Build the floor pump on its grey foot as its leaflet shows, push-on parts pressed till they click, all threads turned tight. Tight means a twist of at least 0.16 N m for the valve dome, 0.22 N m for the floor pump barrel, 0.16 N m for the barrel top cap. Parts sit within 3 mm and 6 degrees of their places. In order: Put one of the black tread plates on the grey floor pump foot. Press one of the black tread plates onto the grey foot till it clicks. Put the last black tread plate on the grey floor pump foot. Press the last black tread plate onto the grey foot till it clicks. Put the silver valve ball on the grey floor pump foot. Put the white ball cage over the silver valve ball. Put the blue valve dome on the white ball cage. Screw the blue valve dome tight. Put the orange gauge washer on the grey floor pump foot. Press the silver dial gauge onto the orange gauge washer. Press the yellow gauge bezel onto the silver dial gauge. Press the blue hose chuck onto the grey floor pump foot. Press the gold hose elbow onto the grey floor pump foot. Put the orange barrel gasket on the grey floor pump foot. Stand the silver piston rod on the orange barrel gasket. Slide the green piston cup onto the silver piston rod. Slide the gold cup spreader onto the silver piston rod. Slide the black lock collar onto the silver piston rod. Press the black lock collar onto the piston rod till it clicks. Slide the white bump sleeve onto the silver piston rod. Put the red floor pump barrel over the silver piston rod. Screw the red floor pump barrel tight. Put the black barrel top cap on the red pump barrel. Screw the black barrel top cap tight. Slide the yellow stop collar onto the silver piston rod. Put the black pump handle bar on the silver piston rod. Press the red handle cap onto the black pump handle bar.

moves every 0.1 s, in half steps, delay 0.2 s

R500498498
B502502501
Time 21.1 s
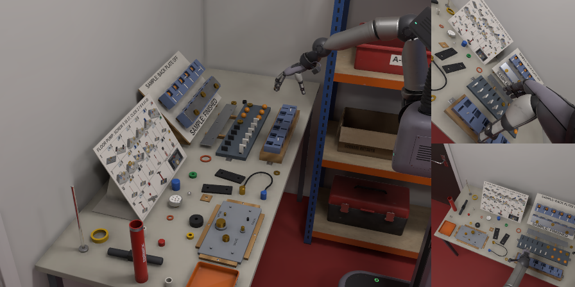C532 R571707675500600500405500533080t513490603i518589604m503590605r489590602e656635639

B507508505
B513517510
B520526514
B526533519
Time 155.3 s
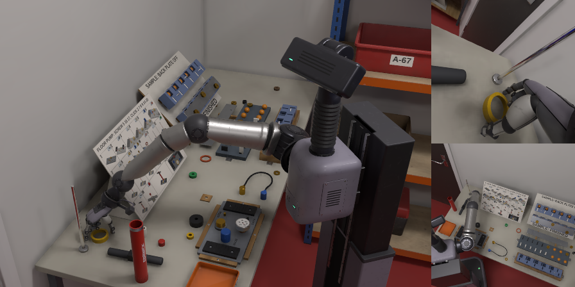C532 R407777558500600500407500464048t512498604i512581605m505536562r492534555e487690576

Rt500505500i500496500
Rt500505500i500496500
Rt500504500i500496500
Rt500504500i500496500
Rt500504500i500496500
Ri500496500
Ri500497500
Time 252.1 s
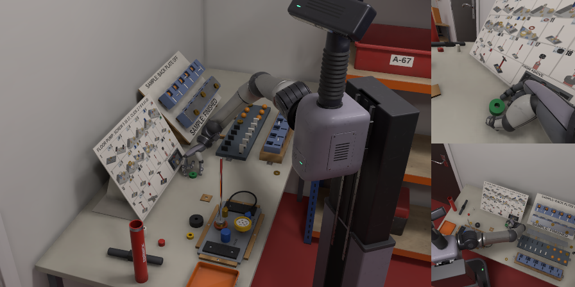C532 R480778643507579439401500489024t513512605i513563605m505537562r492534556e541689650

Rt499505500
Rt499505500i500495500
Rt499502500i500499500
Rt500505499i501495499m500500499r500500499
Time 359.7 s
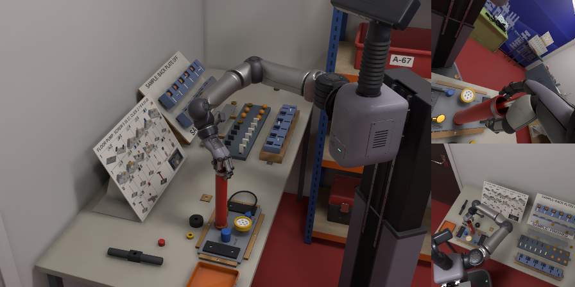C532 R504722567500600500558500418048t513509604i520570605m505569605r492534555e534672642

Rt500504500i500495500m500495500
Rt500504500i500495500m500495500
Rt500504500i500495500m500495500
Rt500500501i499500500m500501500
Rt500506499i499497499m500497499
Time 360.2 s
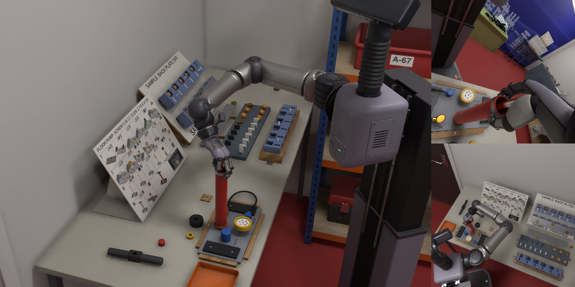C532 R504722567500600500558500418034t513515604i520562605m505563605r492534555e534672642

Rt501514497i499493498m500493497r500500498
Rt502520495i499490498m500490497
R502498498500508500500t501515497i500492499m500491498r500500497
R502498498500542500500t500511498i500493499m500493499
R502500500500582500500r500500498e541498548
R502500500500614500500i499494499m499493498r500500498
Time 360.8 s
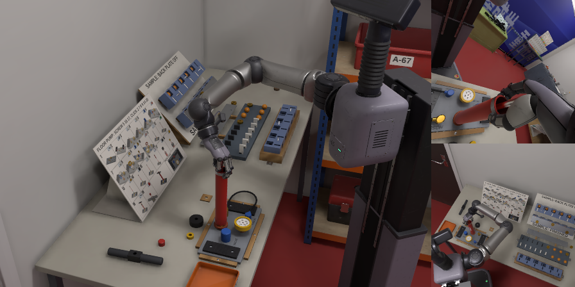C532 R504722567500600500556500417031t513517604i520561605m506562605r492534553e534672642

R502500500500628500500t502513498r500500498
R500498500498630502500t503515496i498492498m499491497r500500498
R500498498498628502500t503517496i498490498m500490497r500501498
R500498498496626502500r500501498e527502524
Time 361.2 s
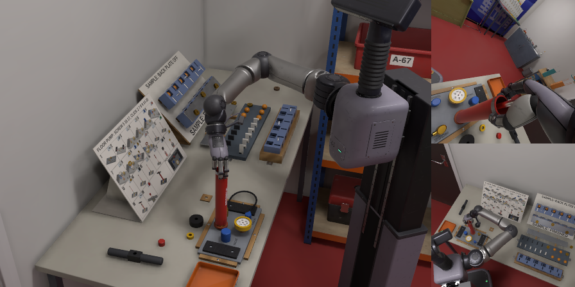C532 R505723567500600502509502400031t512518604i520561605m505562605r492534550e541671650

R500498498496626502500
R500500498496628502500r500501499
R500500498498632502500
R500498498498610504500e456502464
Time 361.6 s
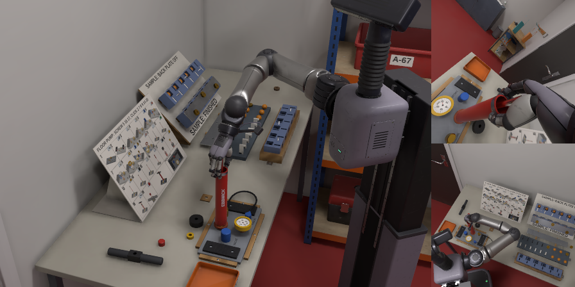C532 R505723567501600502443502418031t513519604i520562605m505563605r492535548e546670654

R500498500498572504500
R500498500500538504500
hold
hold
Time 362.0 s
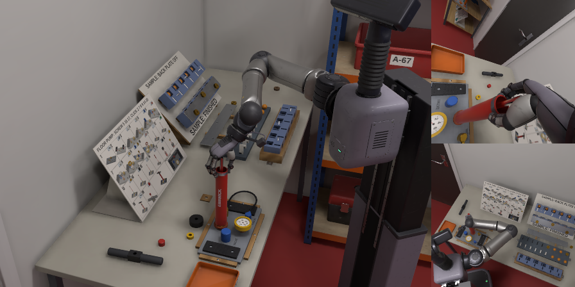C532 R505723567501600500407501464031t513518604i520562605m505562605r492536548e541670650

R500498500
hold
hold
Re500478498
Re498464496
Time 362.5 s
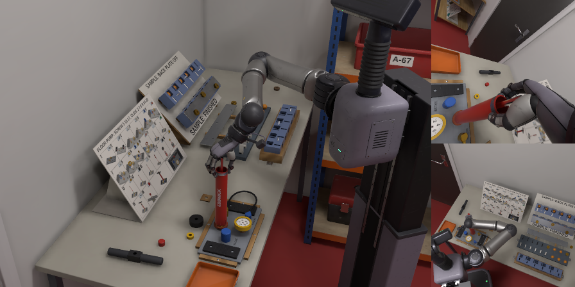C532 R505722567500600500404500471031t513518604i520561605m505562605r492536548e540670649

Re498450496
Rt500517496i499490498r500501499e498444494
Re499440490
Re499438486
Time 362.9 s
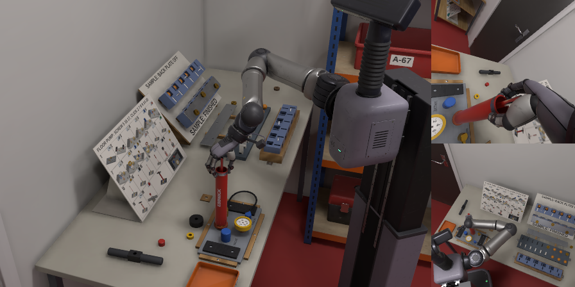C532 R505723567500600500404500471031t514518604i520561605m505562605r492536548e540666648

Re499436482
Re501432478
Re501430474
hold
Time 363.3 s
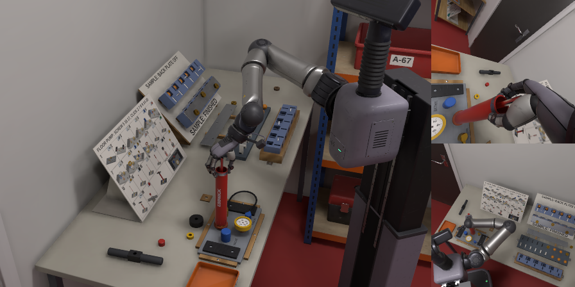C532 R505723567500600500404500471031t513518604i520561605m505562605r492537547e539657646

hold
hold
hold
hold
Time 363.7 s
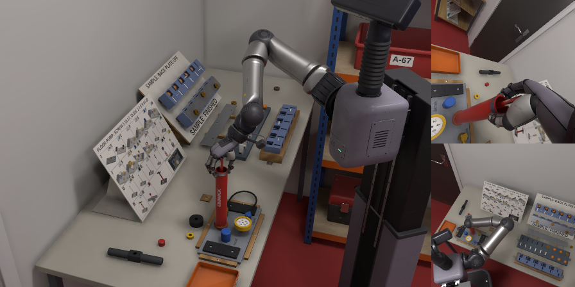C532 R504722567500600500404500471031t513518604i520561605m505562605r492537547e539648643

Rt499516496i499491498m500492498
Rt500507498i499496499m500496499
R500498500500496500500t500499500i500501500m500501500
R500498500500486500500t500498500i500502500m500502500
R502498500500452500500t500498500i500503500m500503500
R504500500500418500500t500497500i500504500m500504500e536504536
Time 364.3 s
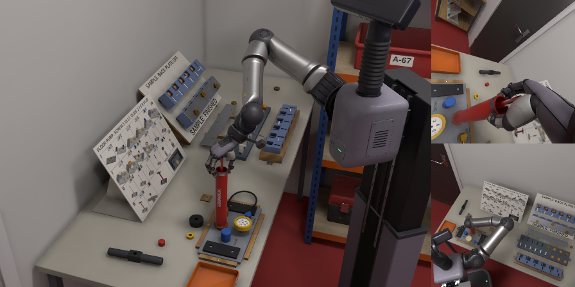C532 R504722567500600500405500470034t514516604i521562605m505563605r492537547e539648643

R502500498500402500500t499496500i500504500r500499503
R502498498498404500500i499502500r500498505
R500496496498412502500r500498505
R498496496498418502500r500498505
